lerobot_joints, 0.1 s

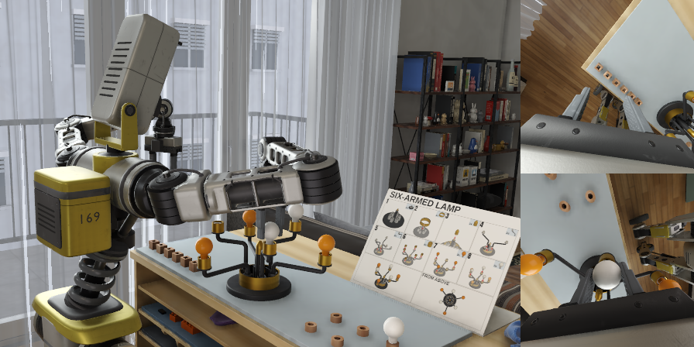R joints 108 55 -95 123 104 -93 166, 353 -193 210, 0 0 -100, -99 13 0, 44. L joints 115 71 -95 105 -77 106 -118, 391 349 268, 0 1 -100, 43 -90 0, 60. Torso joints 440. Base. Camera -585 -1176 613, 66 73 -18, 74 -67 3
{"right_j1.pos": 108.1, "right_j2.pos": 54.7, "right_j3.pos": -95.0, "right_j4.pos": 123.1, "right_j5.pos": 104.3, "right_j6.pos": -92.6, "right_j7.pos": 165.9, "right_grip.pos": 40, "left_j1.pos": 115.5, "left_j2.pos": 70.6, "left_j3.pos": -95.1, "left_j4.pos": 105.5, "left_j5.pos": -76.8, "left_j6.pos": 106.0, "left_j7.pos": -118.1, "left_grip.pos": 55, "t1.pos": 440.4, "forward.pos": 0.0, "left.pos": 0.0, "turn_left.pos": 0.0}

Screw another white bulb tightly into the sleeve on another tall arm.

{"right_j1.pos": 108.0, "right_j2.pos": 54.7, "right_j3.pos": -94.9, "right_j4.pos": 123.1, "right_j5.pos": 104.3, "right_j6.pos": -92.6, "right_j7.pos": 165.9, "right_grip.pos": 49, "left_j1.pos": 115.4, "left_j2.pos": 70.6, "left_j3.pos": -95.1, "left_j4.pos": 105.5, "left_j5.pos": -76.8, "left_j6.pos": 106.0, "left_j7.pos": -118.1, "left_grip.pos": 55, "t1.pos": 440.4, "forward.pos": 0.0, "left.pos": -0.1, "turn_left.pos": 0.0}
